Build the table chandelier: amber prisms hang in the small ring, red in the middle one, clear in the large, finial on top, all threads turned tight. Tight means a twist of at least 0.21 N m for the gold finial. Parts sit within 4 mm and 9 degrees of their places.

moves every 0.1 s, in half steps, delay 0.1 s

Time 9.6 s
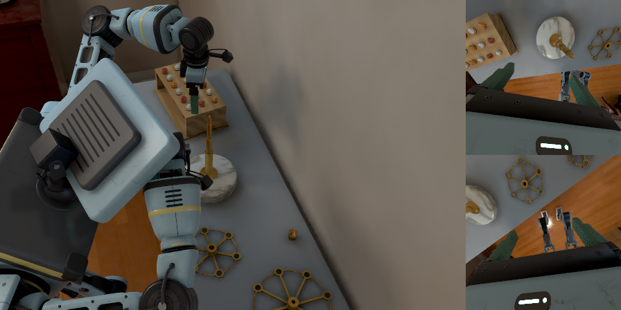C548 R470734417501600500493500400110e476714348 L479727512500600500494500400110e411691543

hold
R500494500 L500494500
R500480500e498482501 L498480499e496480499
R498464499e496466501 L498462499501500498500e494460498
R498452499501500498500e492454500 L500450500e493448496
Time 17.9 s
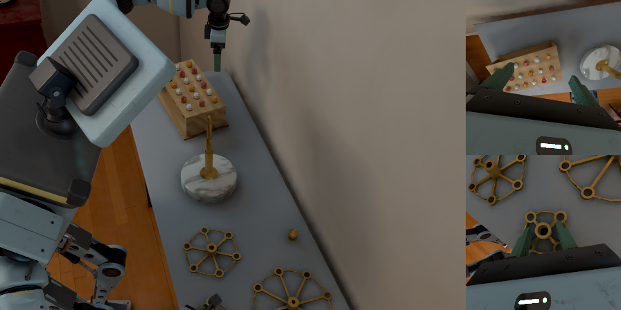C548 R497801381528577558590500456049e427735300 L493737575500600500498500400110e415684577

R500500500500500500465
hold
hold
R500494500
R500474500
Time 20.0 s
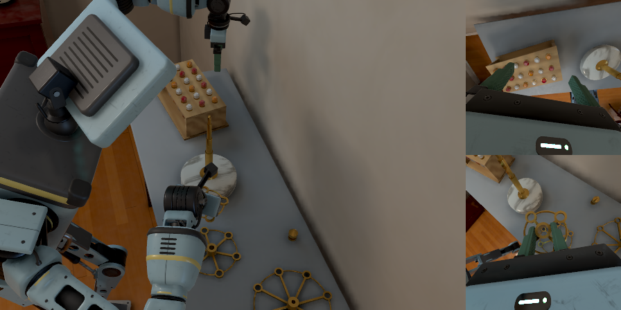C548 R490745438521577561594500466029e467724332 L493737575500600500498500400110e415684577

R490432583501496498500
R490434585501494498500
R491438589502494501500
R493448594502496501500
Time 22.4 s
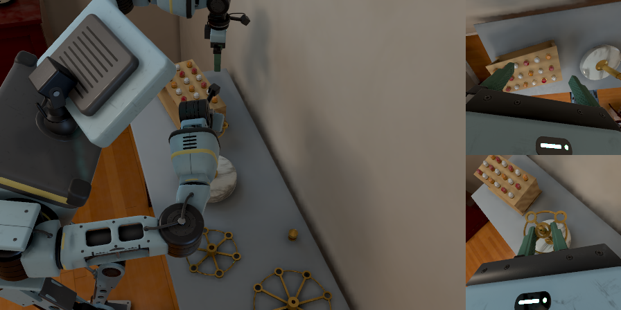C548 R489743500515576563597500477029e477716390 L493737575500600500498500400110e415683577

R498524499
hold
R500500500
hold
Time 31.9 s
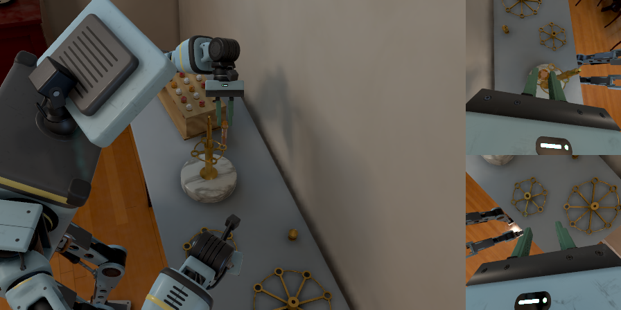C548 R500752393510590542597500477046e449716309 L499743502504576436400500494021e439742566

L499566502
L500578500
L499578502
L498562501
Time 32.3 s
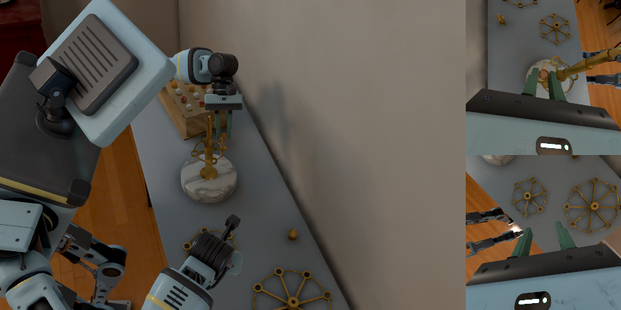C548 R500752393510590542597500476046e449716309 L499758502504576436400500494021e433747567

L498540499502500501512
L500518500
hold
hold
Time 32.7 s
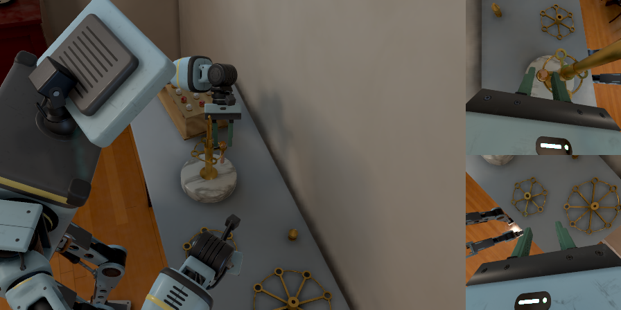C548 R500752393510590542597500476046e449716309 L499766502504577436400500494033e430750567

hold
hold
L498478506500498500503
L493460517502496501500
L485472545506492502500
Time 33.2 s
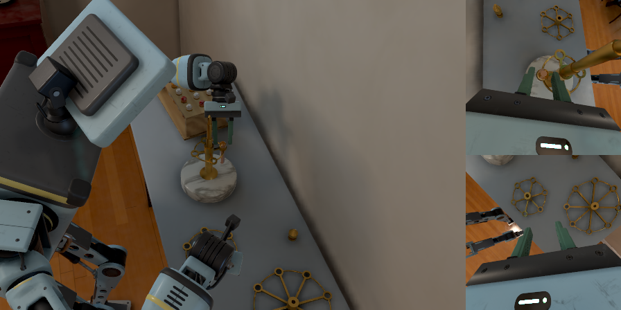C548 R500752393510590542597500477046e449716309 L499763504504577436400500493036e430749567

L474494574512486503500
L467506592513484504500
L463510598513484504500
L470508581513486506500
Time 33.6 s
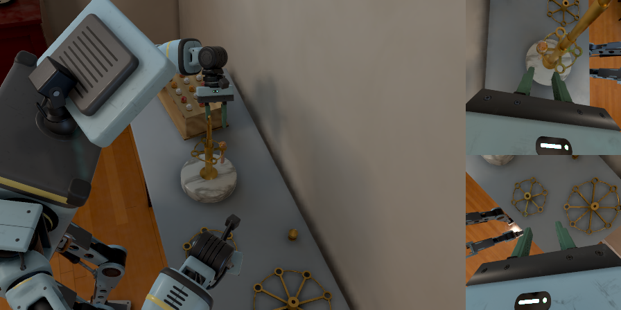C548 R500752393510590542597500477046e449716309 L492761520509582444402498482036e420740575

L479504558509488505500e457430525
L483504551508490502500e461446518
L480504553508492502500e467494505
L474506567512488503500e469544493
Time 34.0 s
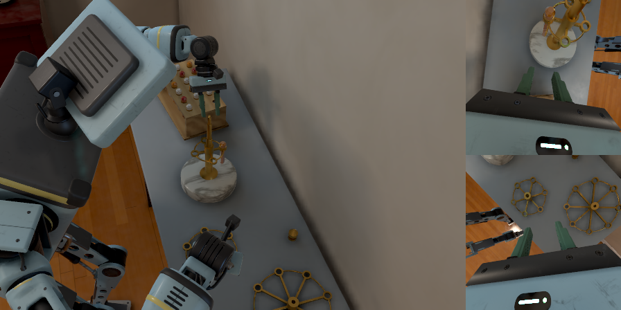C548 R500752393510590542597500477046e449716309 L488762532511586450403498474036e409726582

L468508588513484504500e459552490
L462510601515480506500
L461510605517480507500
L461510605517482507500
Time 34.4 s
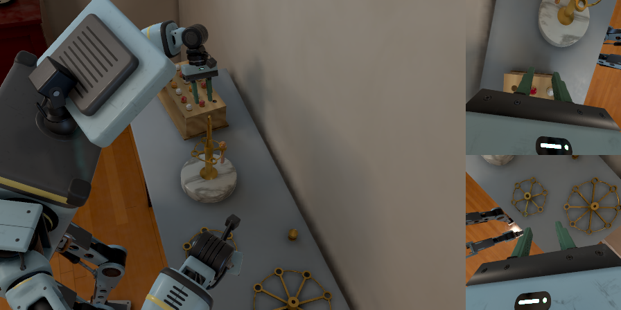C548 R500752393510590542597500477046e449716309 L480764553514591461408498461036e400736580

L461510603517482507500
L462510599515482506500e470504497
L464510596515482506500e468486503
L473516571512486503500e474486503
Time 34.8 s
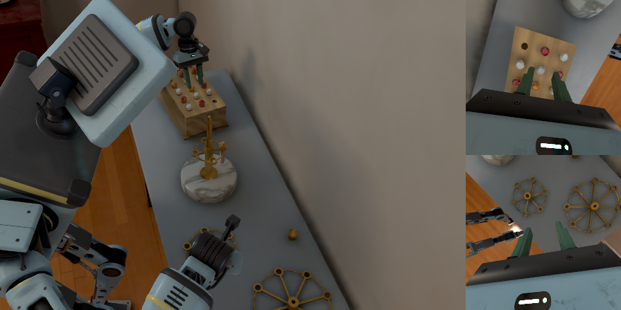C548 R500752393510590542597500477046e449716309 L472766576515595473414499449036e393740578

L484526539508492502500
L493522517
hold
hold
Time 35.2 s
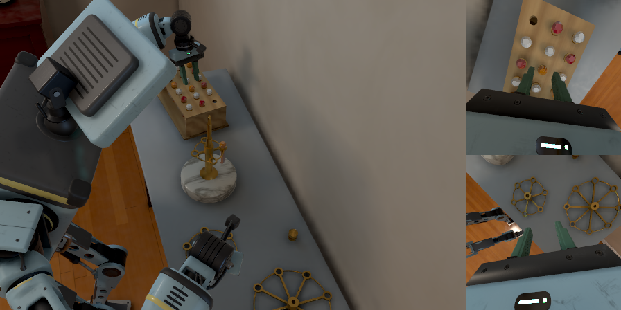C548 R500752393510590542597500476046e449716309 L469770584514597478417500444036e389739578

L500500500
hold
L502514499
L505530497
L503536497
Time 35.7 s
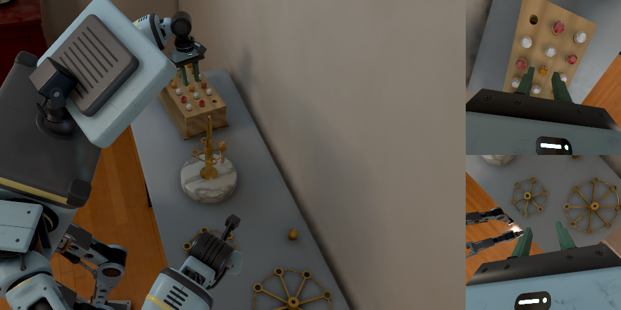C548 R500752393510590542597500477046e449716309 L469772584514597478417500444036e389739578

L501532498
L498520499
hold
hold
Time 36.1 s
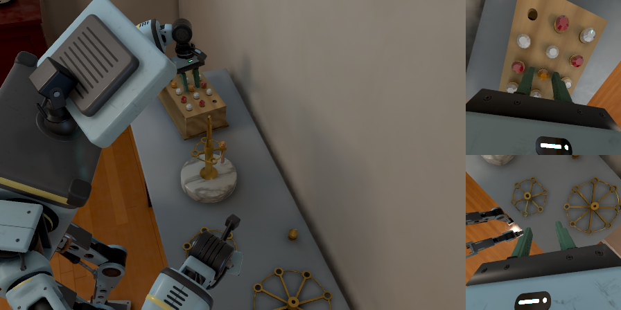C548 R500752393510590542597500477046e449716309 L470777583514597478417500444036e388741578

L500500500500500500464
hold
hold
hold
hold
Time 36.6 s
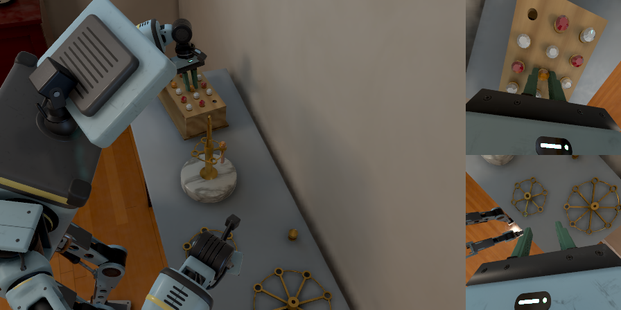C548 R500752393510590542597500477046e449716309 L470777583515597478417500444020e388741578

hold
L500490500
L500468500
L502442501
L502416501
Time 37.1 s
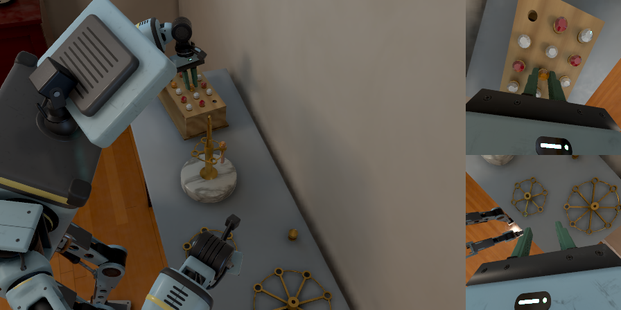C548 R500752393510590542597500477046e449716309 L470774583515597478417500444020e388740578

L501402496e517462513
L501400488500498500500e514452515
L503418476500492500500e509460511
L506448460500480500500e507484504
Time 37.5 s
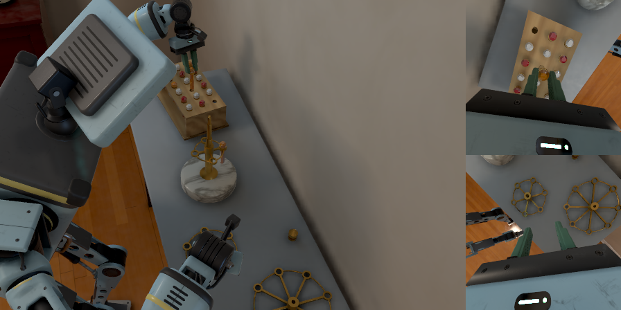C548 R500752393510590542597500477046e449716309 L470754582515597479417500444020e392732581

L508472446500468500500e502500501
L508484436498464499500
L508490429498464499500
L509490428498462499500
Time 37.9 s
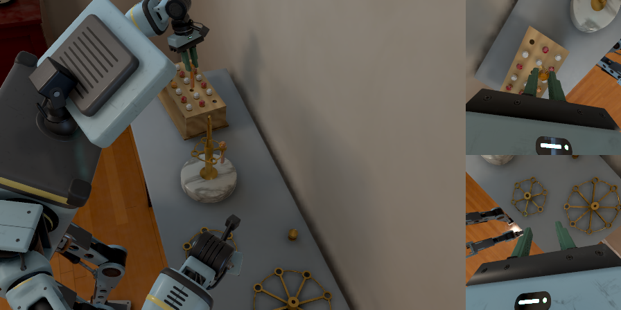C548 R500752393510590542597500476046e449716309 L471746571519597483431500428020e393730581

L508490429498462501500
L508490429498464499500
L508490429500464500500
L507490427498462499500
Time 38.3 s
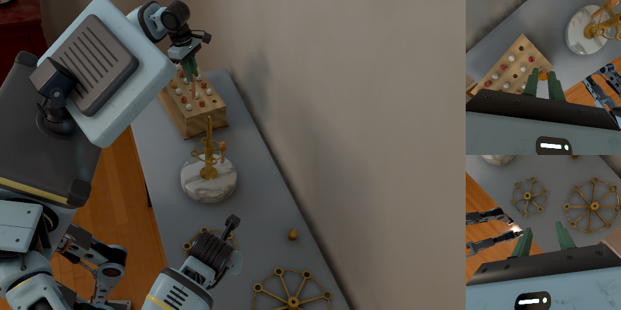C548 R500752393510590542597500477046e449716309 L473744555523597489454500411020e395728582

L507488427498462499500
L508488429498464499500
L508490429498464501500
L508490429498462501500
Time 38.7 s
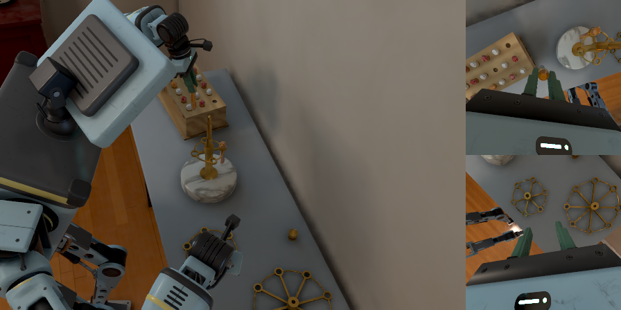C548 R500752393510590542597500477046e449716309 L474742539526596496481501402020e402718583

L506488429498462499500
L506490429500464500500
L506490429500462500500
L506490429498462501500
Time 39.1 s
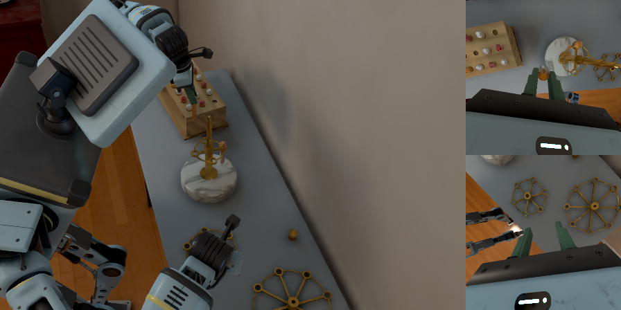C548 R500752393510590542597500477046e449716309 L476740523526597503510501400020e414700581

L504490428498464501500
L504490428498464499500
L505490433498464499500e564430440
L505496441498464499500e559446442
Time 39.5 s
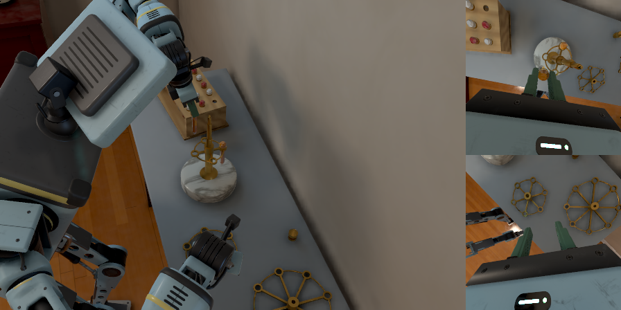C548 R500752393510590542597500477046e449716309 L477738507524597510537501407020e429679571

L503506453498472499500
L502520471500486500500
L502524486
L499514496
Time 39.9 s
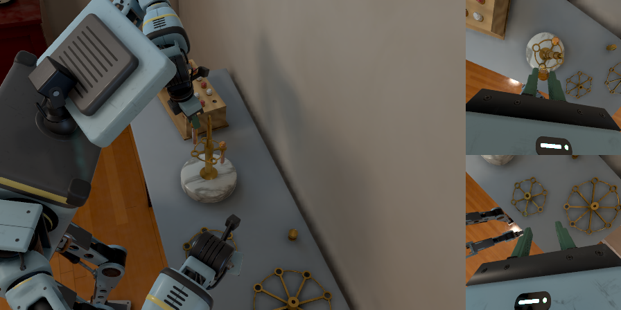C548 R500752393510590542597500477046e449716309 L478739497522596515555500417020e439670560

L500504500498500499500
hold
hold
L501512498
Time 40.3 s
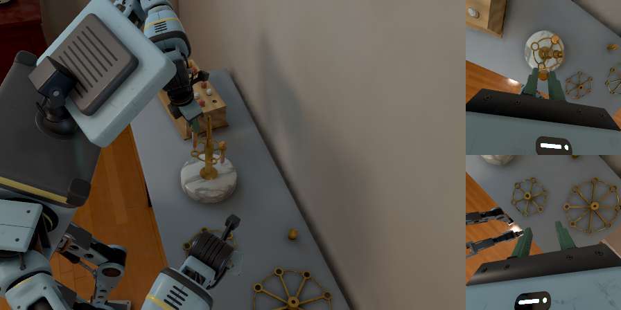C548 R500752393510590542597500477046e449716309 L478741496522597514555500417020e440670560

L501528498
L501546498
L501562498
L498578499e533532493
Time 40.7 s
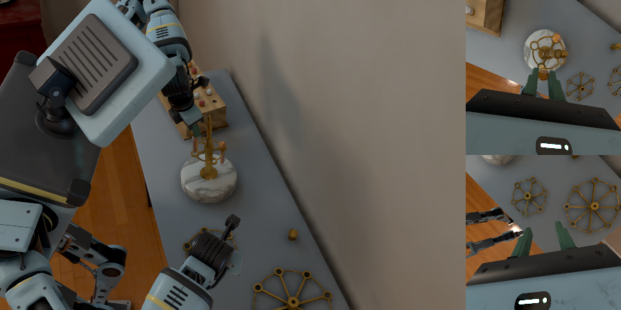C548 R500752393510590542597500477046e449716309 L478747496522597514555500417020e443672559

L498582499e538540492
L500566500
L500542500500500500513
L498522499
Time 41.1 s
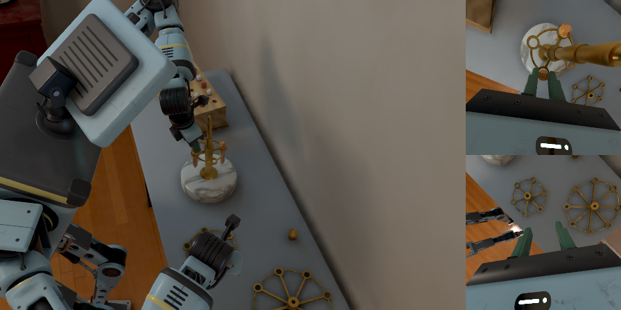C548 R500752393510590542597500476046e449716309 L478763496522597514555500417020e450678557

hold
hold
hold
hold
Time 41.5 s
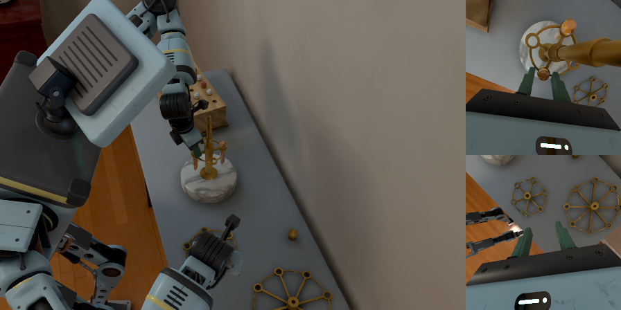C548 R500752393510590542597500477046e449716309 L478766496522597514555500417033e452679556

L500472500
L499440502
L497418512
L494412527499500502503
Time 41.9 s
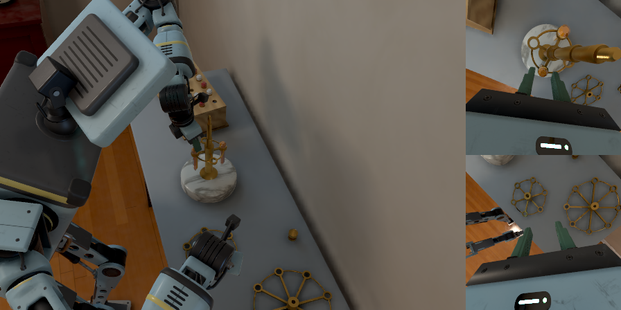C548 R500752393510590542597500477046e449716309 L478758496522597514555500417033e449676557

L487440559496500505500e421522564
L479474586493498510500e409564582
L473504598492498512500e405590581
L473520600495500511500e407606569
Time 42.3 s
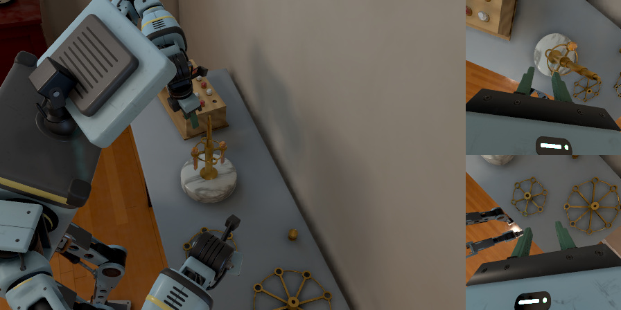C548 R500752393510590542597500477046e449716309 L474747511517598510556499417036e431680570

L473528600495500511500
L473528600495500511500
L473528600497500510500
L472530602497500510500
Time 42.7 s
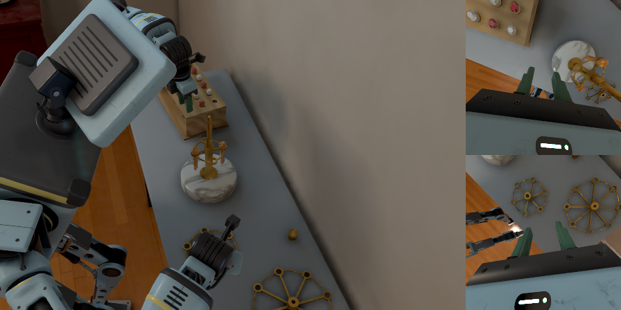C548 R500752393510590542597500477046e449716309 L469751530510599505555499417036e410706582

L472530602495498511500
L472528602495498511500e443570487
L470528602497500512500e442530491
L470528604497500512500e445504494
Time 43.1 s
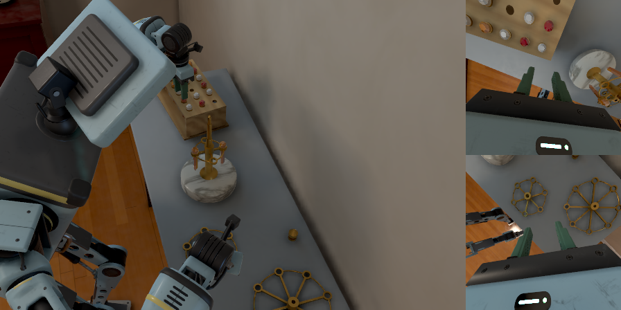C548 R500752393510590542597500477046e449716309 L462758554501600499555498417036e395728582

L470526604497498512500e453490497
L472526602497498512500e467482499
L473526600497500512500e479480500
L475526591497500510500e489484501
